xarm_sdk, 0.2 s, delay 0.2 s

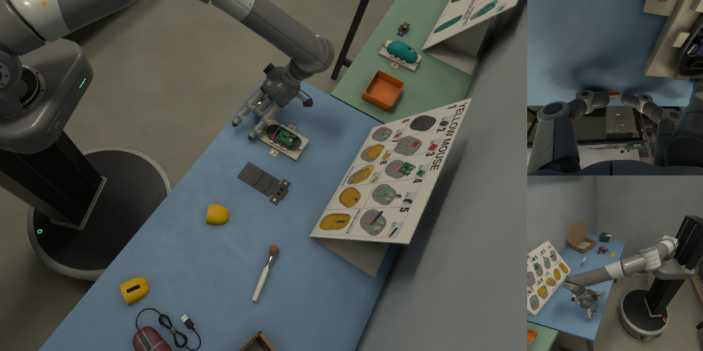R 580 295 7, -41 3 -91, -25 -96 8, 17, tips 0 -21 158, 30 125 157, 0 19 160, -30 123 159. Camera 660 -359 861, -2 44 -90, 97 22 9
arm.set_servo_cartesian([579.7, 295.0, 7.3, 175.1, 24.1, -16.6])
arm.set_gripper_position(95)
arm.move_thumb(0.0, -20.9, 157.8)
arm.move_index(30.3, 124.7, 156.8)
arm.move_middle(0.0, 19.5, 160.2)
arm.move_ring(-30.3, 122.9, 158.7)

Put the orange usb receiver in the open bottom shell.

arm.set_servo_cartesian([579.7, 295.0, 7.2, 175.1, 24.1, -16.6])
arm.set_gripper_position(19)
arm.move_thumb(0.0, -15.3, 157.8)
arm.move_middle(0.0, 11.2, 160.3)
arm.move_ring(-30.3, 125.3, 156.3)
